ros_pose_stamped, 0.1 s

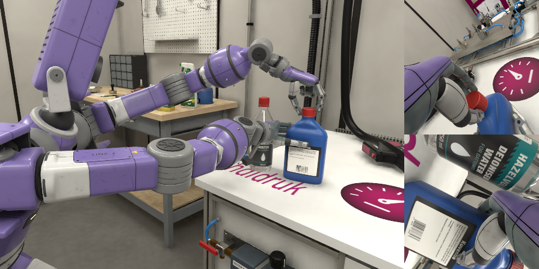R 748 247 126, 98 -7 -18, 7 100 0, 57, tips 15 8 125, 21 80 125, 4 79 125, -13 79 122. L 759 239 226, 25 4 -97, -96 15 -24, 32, tips 16 -22 124, 23 -69 125, 5 -69 126, -10 -41 57. Camera 465 -666 393, -2 96 -26, 100 2 0
right_pose: {position: {x: 0.7485, y: 0.2473, z: 0.1264}, orientation: {x: 0.025, y: 0.767, z: -0.021, w: 0.641}}
right_gripper: {position: 0.0571}
right_thumb: {thumb_x: 0.0148, thumb_y: 0.0076, thumb_z: 0.1246}
right_index: {index_x: 0.0207, index_y: 0.0804, index_z: 0.1253}
right_middle: {middle_x: 0.0035, middle_y: 0.0791, middle_z: 0.1251}
right_ring: {ring_x: -0.0128, ring_y: 0.0785, ring_z: 0.1219}
left_pose: {position: {x: 0.7593, y: 0.2393, z: 0.2260}, orientation: {x: -0.649, y: 0.750, z: -0.066, w: 0.110}}
left_gripper: {position: 0.0319}
left_thumb: {thumb_x: 0.0163, thumb_y: -0.0221, thumb_z: 0.1241}
left_index: {index_x: 0.0234, index_y: -0.0693, index_z: 0.1250}
left_middle: {middle_x: 0.0054, middle_y: -0.0687, middle_z: 0.1258}
left_ring: {ring_x: -0.0095, ring_y: -0.0414, ring_z: 0.0574}

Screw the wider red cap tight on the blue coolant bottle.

right_pose: {position: {x: 0.7486, y: 0.2477, z: 0.1263}, orientation: {x: 0.025, y: 0.767, z: -0.020, w: 0.641}}
right_gripper: {position: 0.0421}
right_thumb: {thumb_x: 0.0158, thumb_y: 0.0433, thumb_z: 0.1177}
right_index: {index_x: 0.0205, index_y: 0.0646, index_z: 0.1232}
right_middle: {middle_x: 0.0039, middle_y: 0.0661, middle_z: 0.1222}
right_ring: {ring_x: -0.0125, ring_y: 0.0738, ring_z: 0.1213}
left_pose: {position: {x: 0.7601, y: 0.2392, z: 0.2262}, orientation: {x: -0.502, y: 0.851, z: -0.063, w: 0.140}}
left_gripper: {position: 0.0174}
left_thumb: {thumb_x: 0.0181, thumb_y: -0.0543, thumb_z: 0.1132}
left_index: {index_x: 0.0217, index_y: -0.0534, index_z: 0.1210}
left_middle: {middle_x: 0.0058, middle_y: -0.0522, middle_z: 0.1192}
left_ring: {ring_x: -0.0105, ring_y: -0.0424, ring_z: 0.0564}
